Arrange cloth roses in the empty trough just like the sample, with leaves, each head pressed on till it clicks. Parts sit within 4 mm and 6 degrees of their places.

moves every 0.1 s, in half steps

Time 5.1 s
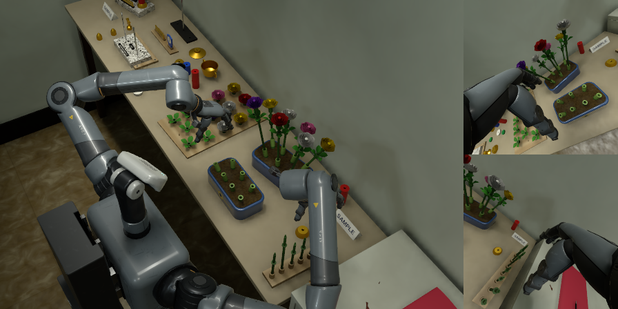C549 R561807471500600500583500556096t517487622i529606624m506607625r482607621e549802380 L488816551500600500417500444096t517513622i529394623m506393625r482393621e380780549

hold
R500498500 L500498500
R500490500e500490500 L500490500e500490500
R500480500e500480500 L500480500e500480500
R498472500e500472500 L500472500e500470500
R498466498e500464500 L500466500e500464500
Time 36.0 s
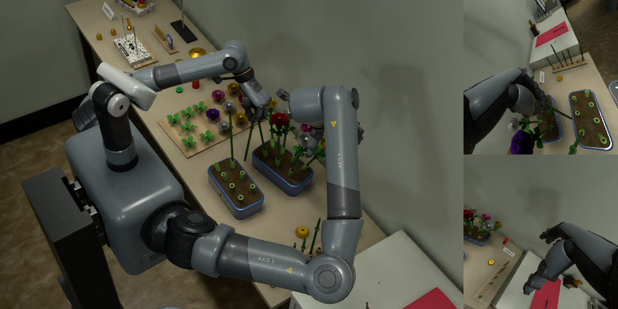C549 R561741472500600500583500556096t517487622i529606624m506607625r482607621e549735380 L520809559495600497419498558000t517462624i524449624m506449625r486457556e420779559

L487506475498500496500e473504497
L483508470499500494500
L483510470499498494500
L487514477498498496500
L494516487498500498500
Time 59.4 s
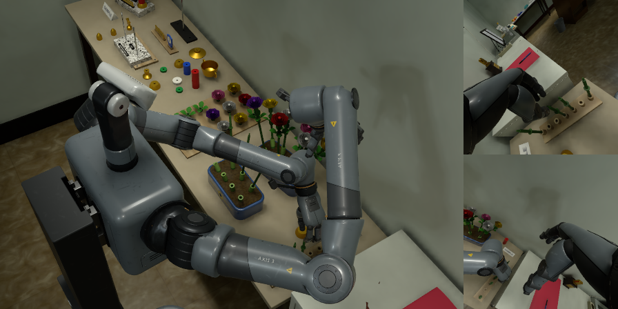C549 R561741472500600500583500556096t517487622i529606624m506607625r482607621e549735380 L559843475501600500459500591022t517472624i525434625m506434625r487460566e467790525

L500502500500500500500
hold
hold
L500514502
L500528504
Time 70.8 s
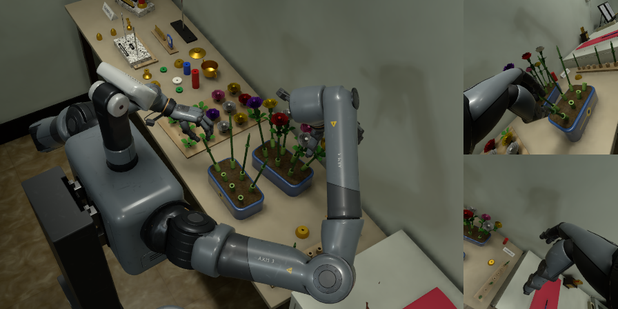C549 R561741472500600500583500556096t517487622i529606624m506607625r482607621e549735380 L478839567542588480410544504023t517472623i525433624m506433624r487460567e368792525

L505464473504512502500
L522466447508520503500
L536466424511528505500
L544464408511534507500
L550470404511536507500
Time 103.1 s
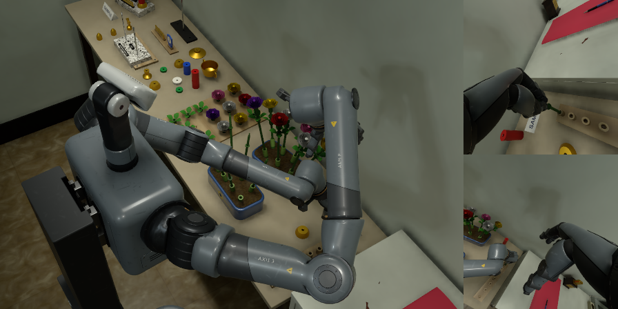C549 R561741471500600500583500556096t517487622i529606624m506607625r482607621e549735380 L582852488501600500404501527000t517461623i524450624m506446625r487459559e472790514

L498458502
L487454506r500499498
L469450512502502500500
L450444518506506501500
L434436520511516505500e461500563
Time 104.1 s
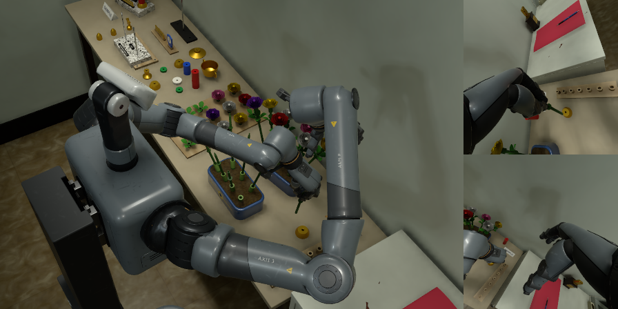C549 R561741471500600500583500556096t517487622i529606624m506607625r482607621e549735380 L553825497498598518412490547000t517461623i524450624m506446625r487458556e454790540

L399494532517524508500
L399506534517524508500
L399514535517524508500
L405518535517522508500
L417520531515520506500
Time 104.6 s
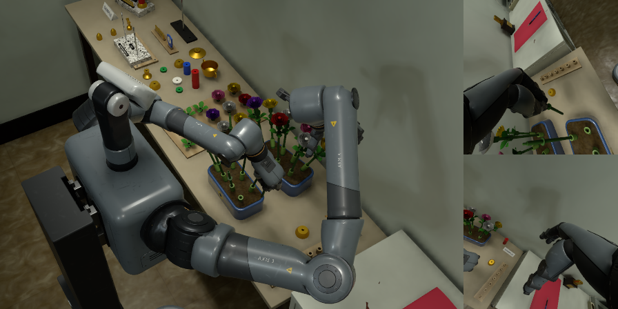C549 R561741472500600500583500556096t517487622i529606624m506607625r482607621e549735380 L529825506499594533424478561000t517461623i524450624m506446625r487458556e434788551

L442522525511516505500
L470524517507508505500
L489520511
hold
hold
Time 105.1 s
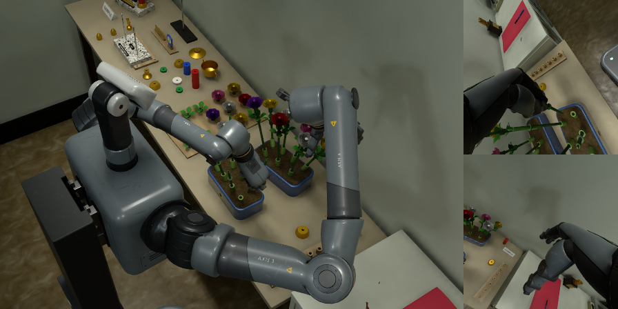C549 R561741472500600500583500556096t517487622i529606624m506607625r482607621e549735380 L518830511499592540430471566000t517461623i524450624m506446625r487458556e426787554

L500500500
hold
L490504497
L473512491500502498500
L465520492
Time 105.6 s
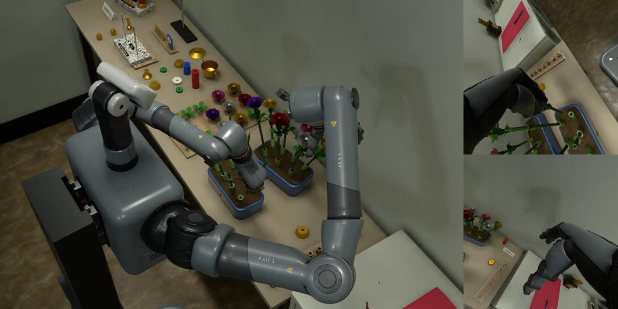C549 R561741471500600500583500556096t517487622i529606624m506607625r482607621e549735380 L516832510500592540430471566000t517461623i524450624m506446625r487458556e424787554

L470524497500500498500
L480520502502500498500
hold
hold
Lt499494498i500502499r500499500
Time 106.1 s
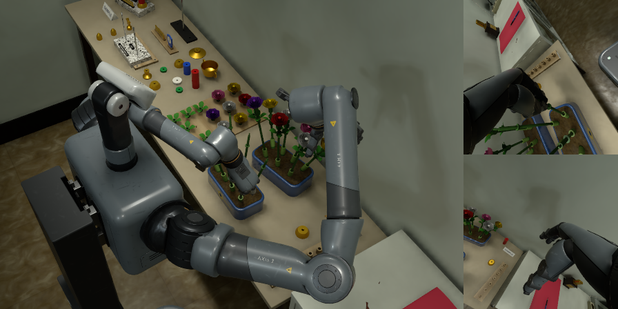C549 R561741472500600500583500556096t517487622i529606624m506607625r482607621e549735380 L511836510501592540430472566000t517461623i524450624m506446625r487458556e419788554

hold
L500502500
L498506502
L498510504
L500510504
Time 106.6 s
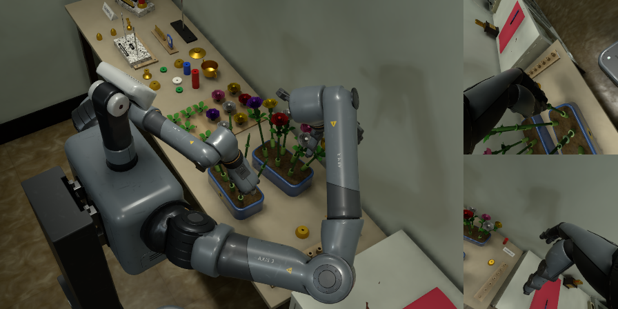C549 R561741471500600500583500556096t517487622i529606624m506607625r482607621e549735380 L511837510501592540430472566000t517461623i524450624m506446625r486457556e419788554

L500510504
L500508504
L498508504
L498510504
L500510504
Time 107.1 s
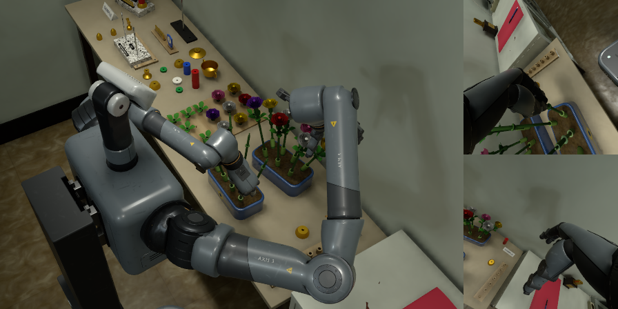C549 R561741471500600500583500556096t517487622i529606624m506607625r482607621e549735380 L511840512501592540430472566000t517461623i524450624m506446625r486457556e418789553

L500510504
L500508504
L498508504
L498510504
L498510504
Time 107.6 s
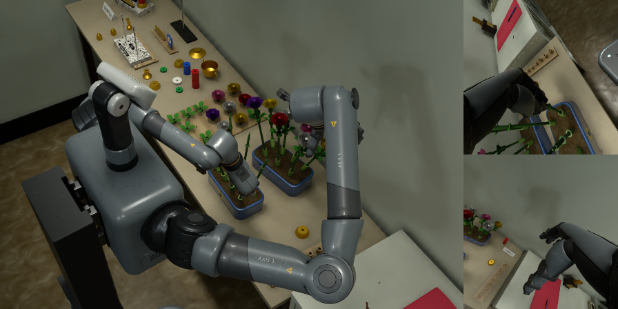C549 R561741471500600500583500556096t517487622i529606624m506607625r482607621e549735380 L511842513501592540430472566000t517461623i524450624m506446625r486457556e417789553

L498508504
L500508502
L500506502t501494498i500501500m500506497
L500506502
L498506502
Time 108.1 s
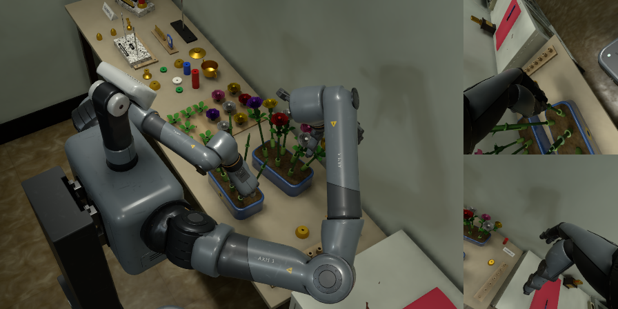C549 R561741472500600500583500556096t517487622i529606624m506607625r482607621e549735380 L511844514501592540430472566000t517461623i524450624m506446625r486457556e417789553

L498504502
L500502502
L500502502
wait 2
Lt500497499i500501500m500503499
Lt500501500i500499500m500500501
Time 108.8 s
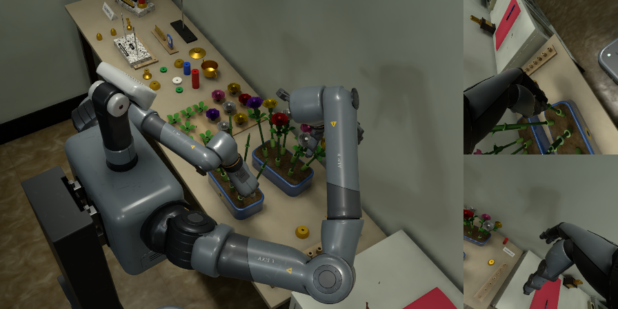C549 R561741471500600500583500556096t517487622i529606624m506607625r482607621e549735380 L511845514501592540430472566000t517461623i524450624m506446625r486457556e416789553

Lm500499500
Lt500501500i500498500m500498500
Lt500502500i500497500m500497499
Lt500503500i500496500m500497500
Lt500509500i502483502m500491500r500501504
Li501487500m500491500r500501505
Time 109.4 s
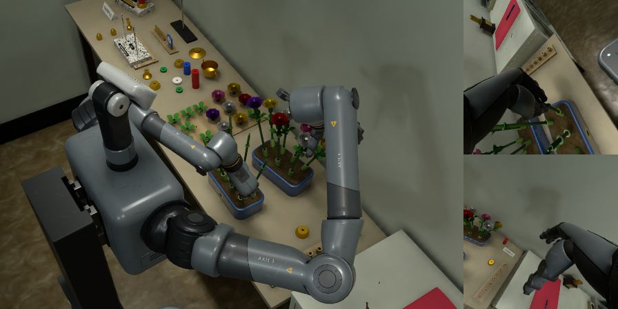C549 R561741472500600500583500556096t517487622i529606624m506607625r482607621e549735380 L511845514501592540430472566007t517466623i524444625m506441625r486457557e416789553

Lt500505500i501491500m500494500r500501505
Lr500501505
Lr500501505
Lr500501504
hold
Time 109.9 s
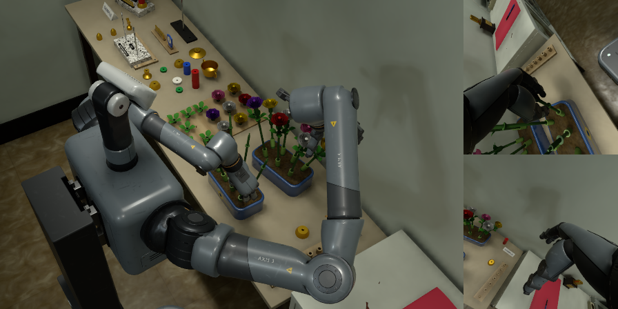C549 R561741471500600500583500556096t517487622i529606624m506607625r482607621e549735380 L511845514501592540430472566020t517471623i525435625m506435624r487459565e416789553

hold
L500490496r500500501
L501472488
L502452482
L502434480
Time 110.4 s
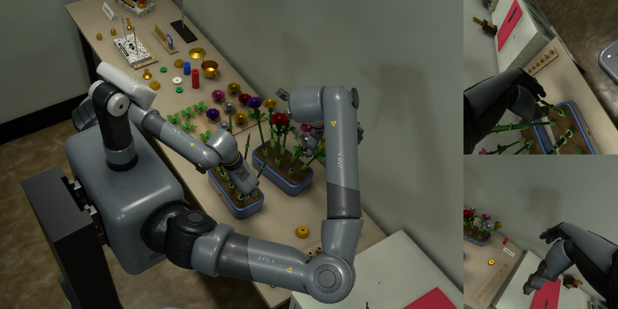C549 R561741472500600500583500556096t517487622i529606624m506607625r482607621e549735380 L511839512501592540430472566020t517471623i525435625m506435624r487459567e418789553

L502430486
L501440492
L500458496
hold
L500496500
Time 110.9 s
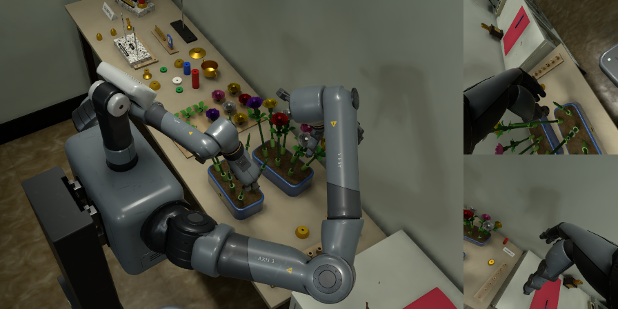C549 R561741471500600500583500556096t517487622i529606624m506607625r482607621e549735380 L511826510501592540430472566020t517471623i525435625m506435624r487459567e421786555

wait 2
Lt500502501i500498501m500501500
Lt499510502i501488503m500507496
Lt499524502i502474502m500520477
Lt500533499i503469499m500521460
Lt501532496i503472496m500512462
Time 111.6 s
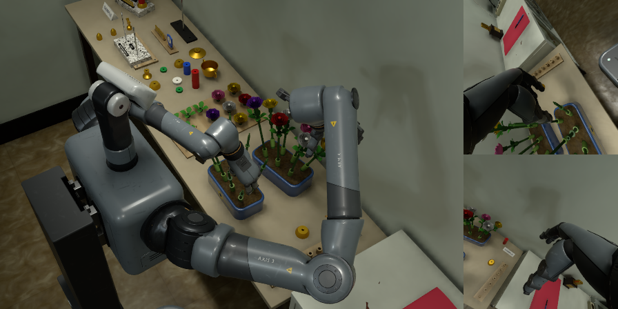C549 R561741472500600500583500556096t517487622i529606624m506607625r482607621e549735380 L511826510501592540430472566043t516492626i527411627m506454602r487459567e421786555

Lm500501475
Li501493498m500499489
Lm500500495
Lt500501500
hold
Lm500500499
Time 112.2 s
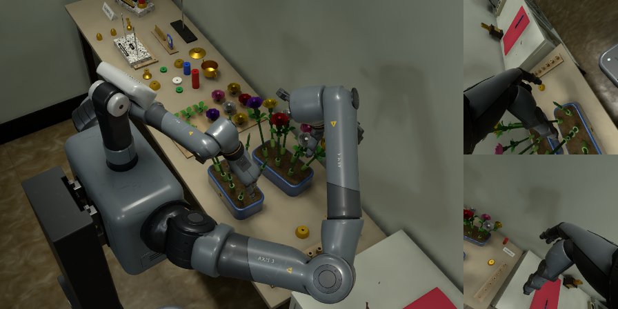C549 R561741471500600500583500556096t517487622i529606624m506607625r482607621e549735380 L511826510501592540430472566071t517513622i529395624m506456575r487459567e421786555

hold
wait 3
L500502518498490498500t500488502i499510501
L500506538498480496500t500482502i499516501
L498510555499470494500t500483501i499515501
L495510565501466494500t500488500i499512500
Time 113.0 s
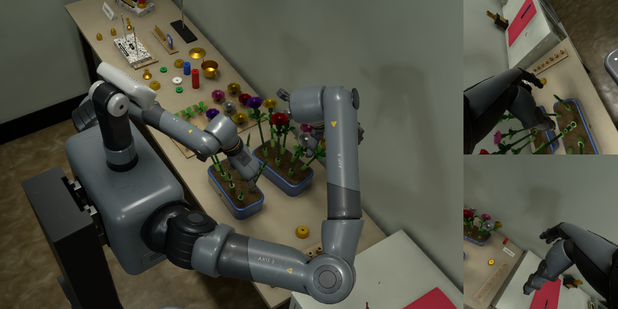C549 R561741471500600500583500556096t517487622i529606624m506607625r482607621e549735380 L511827515499592539424474559052t517500624i528407625m506456575r487459567e417785556

L490512568499464492500t500497500i500502500
L488510568499464492500t500493500i500508500m500500499r500500499
L483510566501464492500t500495500i500502500m500500501r500501500
L477508565501462492500t500496500i500505500m500500501
L471508562499462492500t500501500i500501500m500500501
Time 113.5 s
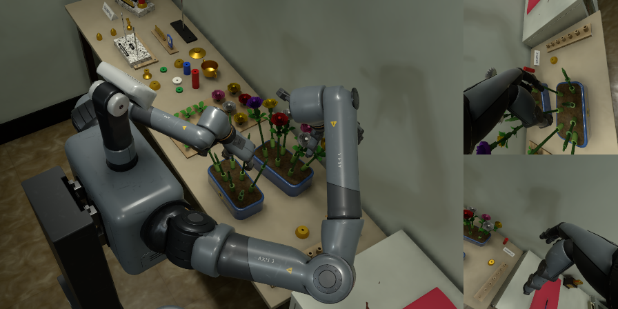C549 R561741472500600500583500556096t517487622i529606624m506607625r482607621e549735380 L508830533492593537407480530036t517489624i527417625m506456575r487460567e405785555

L467506560499464492500t500498500i500505500m500500498r500499499
L462504557501464494500t500501500i500502500m500500499r500499500
L458504553501464494500t500499500i500502500
L455504551499464492500t500494500i500506500m500500499r500500499
L453504550499464492500t500499500i500499500m500500501r500501500
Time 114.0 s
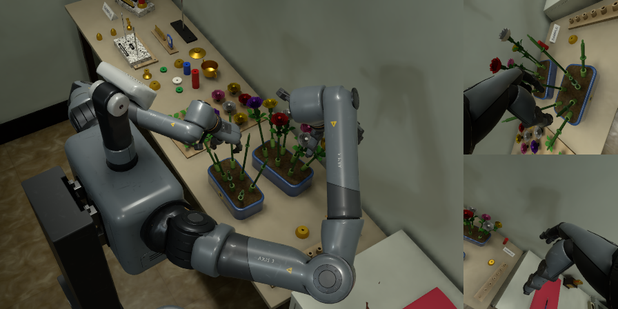C549 R561741472500600500583500556096t517487622i529606624m506607625r482607621e549735380 L497832550487594531401488493032t517488624i526422625m506456574r487459566e391782552

L451504550501464494500i500498500e454484489
L451504548501464494500m500500501r500500501
L451504548499462492500
L449506546499462492500
L449506546501464494500
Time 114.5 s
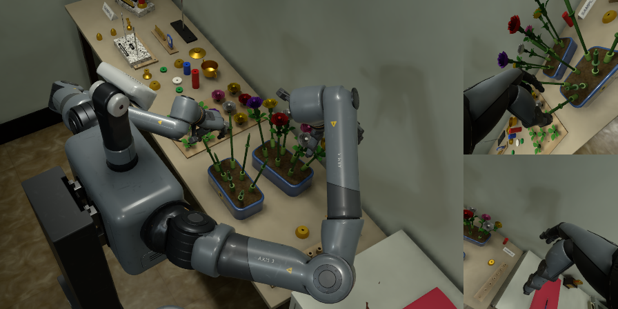C549 R561741472500600500583500556096t517487622i529606624m506607625r482607621e549735380 L485833562484595525408494462033t517488624i527420625m506456575r487460567e379779548

L449508546501464494500
L449508548499464494500
L451510548499464494500
L453512550501464494500
L453514552501462492500e484506480
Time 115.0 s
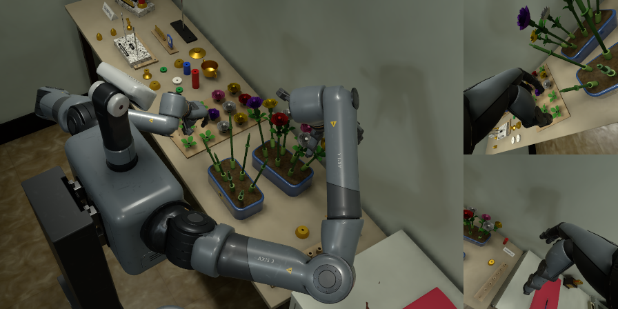C549 R561741472500600500583500556096t517487622i529606624m506607625r482607621e549735380 L470835576483597518428500431033t517488624i527420625m506456575r487460567e371779541

L457516551499462492500e488508481
L457518551499464494500e494512483
L460520553499464494500e498518484
L464522554501464494500e503522488
L468524556501464492500e509524491
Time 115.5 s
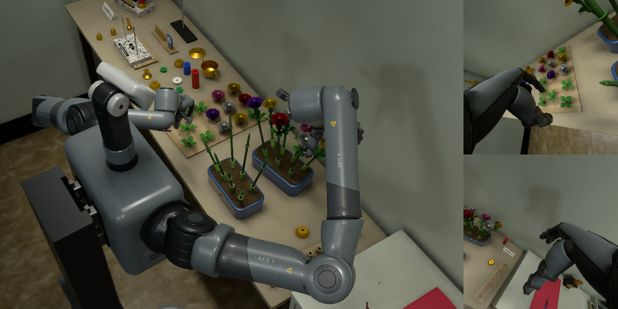C549 R561741471500600500583500556096t517487622i529606624m506607625r482607621e549735380 L459841591485598511456503410033t517488624i527420625m506456575r487460567e369782537

L470526556501464492500e515524492
L472528555499464494500
L474528557499464494500
L476530557501462492500
L478532557501462492500
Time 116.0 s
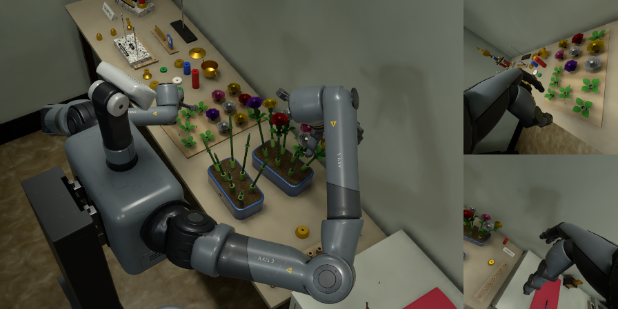C549 R561741471500600500583500556096t517487622i529606624m506607625r482607621e549735380 L452848606489599505489504401033t517488624i527420625m506456575r487460567e375790536

L480532557499464494500
L482532558499464494500
L482534558501464492500e544518515
L484534556501464492500
L486536556499464494500
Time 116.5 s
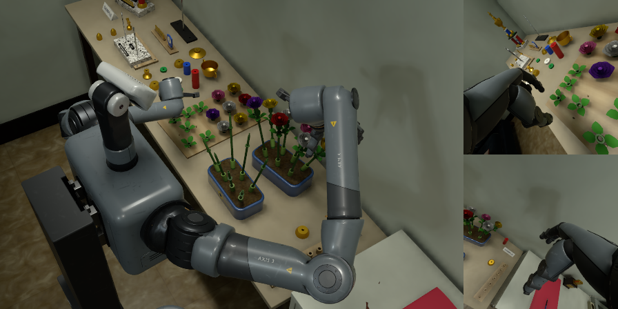C549 R561741472500600500583500556096t517487622i529606624m506607625r482607621e549735380 L448857620494600502521503402033t517488624i527420625m506456575r487460567e387796539

L488536554499464494500
L489532549501468494500
L493528541501474494500
L497528523502484496500
L499526508
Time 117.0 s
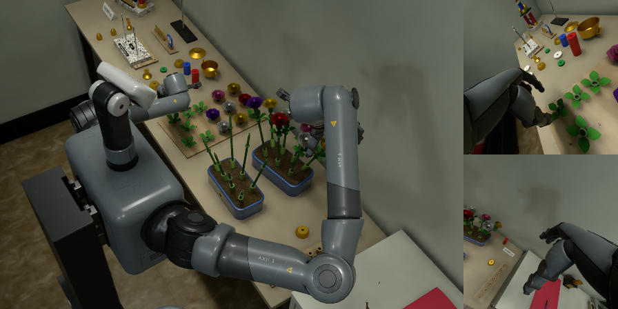C549 R561741472500600500583500556096t517487622i529606624m506607625r482607621e549735380 L446867634500600500548500412033t517488624i527420625m506456575r487460567e401798542

L498516500
L498504500
hold
L500500500
L500502500
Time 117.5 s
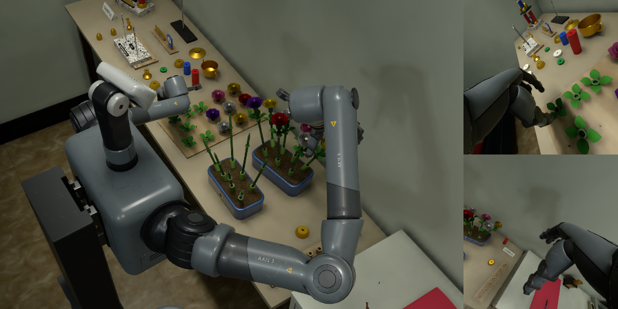C549 R561741472500600500583500556096t517487622i529606624m506607625r482607621e549735380 L446869634500600500549500413033t517488624i527420625m506456575r487460567e402799542

L502516498500498500500
L506530497
L508536497
L506538497
L502538498500498502500
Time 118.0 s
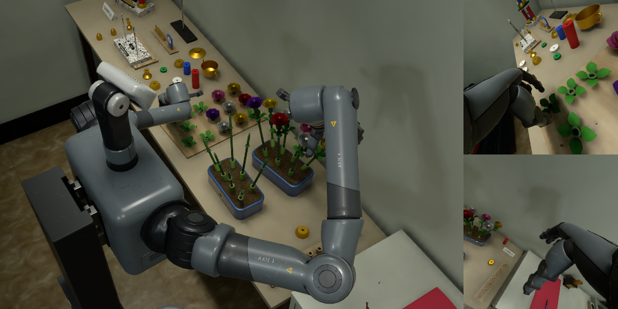C549 R561741472500600500583500556096t517487622i529606624m506607625r482607621e549735380 L447878633500600500550500413033t517488624i527420625m506456575r487460567e407800542

L502538500
L500534500500500500500
L500530500
L500518498
hold
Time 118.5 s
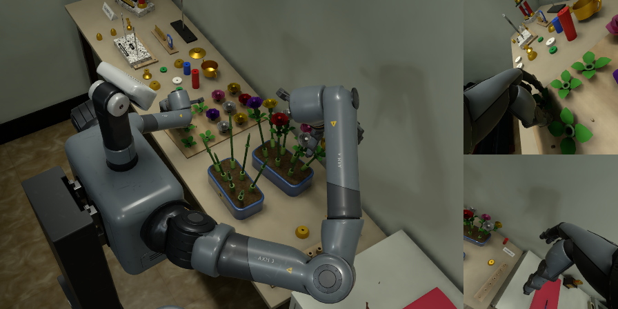C549 R561741472500600500583500556096t517487622i529606624m506607625r482607621e549735380 L447885633500600500550500413033t517488624i527420625m506456575r487460567e413801542

L498500500
L498500500
Lt500497500i500503500
Lt500494500i500505500
hold
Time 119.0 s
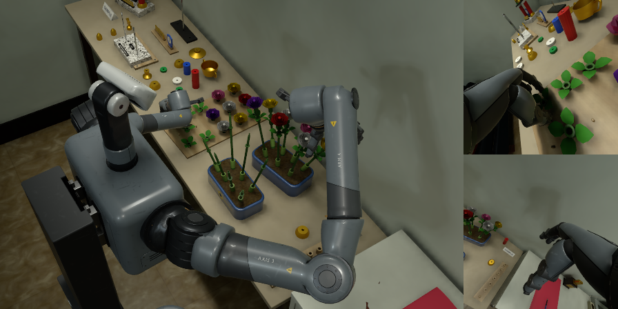C549 R561741472500600500583500556096t517487622i529606624m506607625r482607621e549735380 L447885633500600500550500413028t517484624i526423625m506456575r487460567e413801541

Lt500496500i500505500
Lt500496500i500505500
Li500505500
Lt500496500i500505500
Lt500496500i500505500
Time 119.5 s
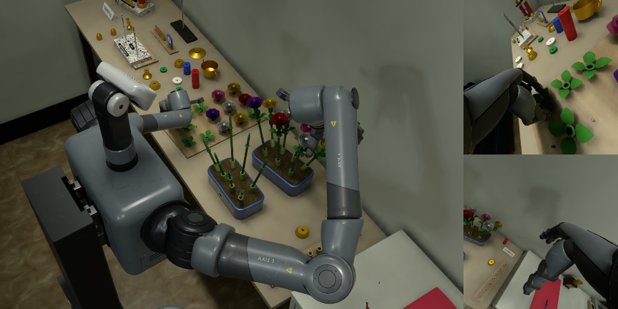C549 R561741472500600500583500556096t517487622i529606624m506607625r482607621e549735380 L447885633500600500550500413019t517479624i526430625m506456575r487460567e413801542

Lt500496500i500505500
Lt500495500i500505500
Lt500495500i500505500
Lt500499499i500502499
Lt500495499i499506498m500500499r500500499
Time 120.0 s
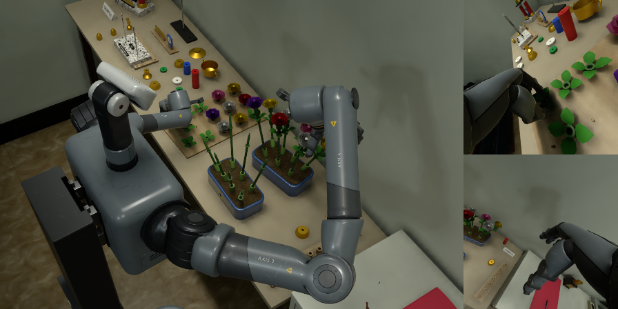C549 R561741472500600500583500556096t517487622i529606624m506607625r482607621e549735380 L447885633500600500550500413014t517476624i525435625m506456575r487460567e413801541

Lt500491498i499509497m500500497r500500497
Lt501490498i499509498
Lt501490498i499509498m500500497r500500497
Lm500500497r500500497
Li499510497m500500497r500500497
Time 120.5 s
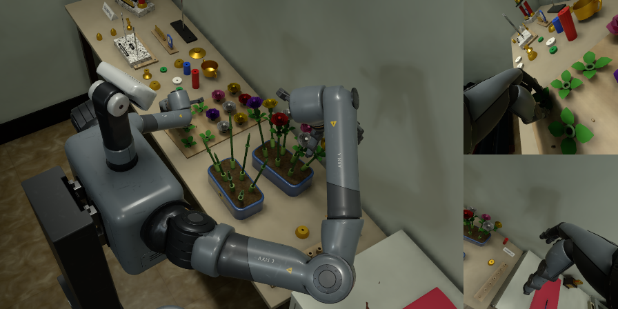C549 R561741472500600500583500556096t517487622i529606624m506607625r482607621e549735380 L447885633500600500550500413010t516473623i525437625m506456570r487460562e413801542

Lt502490498m500500497r500500497
L500496500
L500480498500502500500m500500497r500500497
L502460496500506500500
L510438483498516502500e439492499
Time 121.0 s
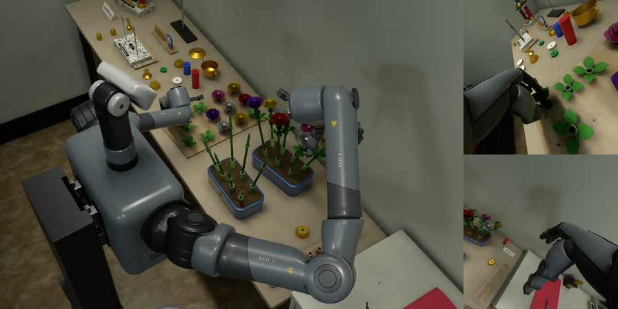C549 R561741472500600500583500556096t517487622i529606624m506607625r482607621e549735380 L447880633500600500548500412010t516473623i525437624m506456567r487460559e409801541

L519420468498526504500m500500497r500499498e425486496
L527412457497534506500
L533408450497538506500
L536410446497538506500t503490498m500499499r500498499
L538412445496536504500
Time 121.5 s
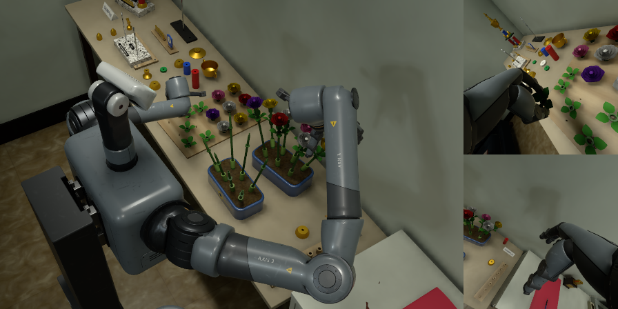C549 R561741471500600500583500556096t517487622i529606624m506607625r482607621e549735380 L454857621494600500520501402010t516473623i525437624m506456564r487458557e391797540

L542414445496536504500e463472508
L544414445497538506500
L548418440497538506500
L552420440497538506500
L556424439497538506500
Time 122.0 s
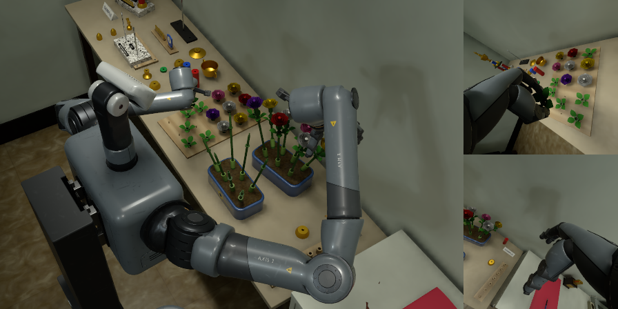C549 R561741471500600500583500556096t517487622i529606624m506607625r482607621e549735380 L467832604489599502482500402011t517473623i525437624m506455563r486457556e384790542

L560426441497536506500
L564432439497536506500e519480528
L569436438496538504500e528482531
L574442439496538504500e540486532
L576448439497536506500
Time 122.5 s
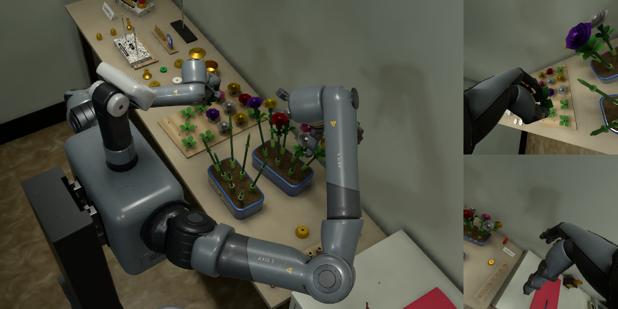C549 R561741472500600500583500556096t517487622i529606624m506607625r482607621e549735380 L483816589485599505452497412011t517473623i525437624m506455563r486457556e390786549

L579452437497536506500
L583458434496536504500
L583464434496536504500
L583468434496538504500
L583474432496538504500
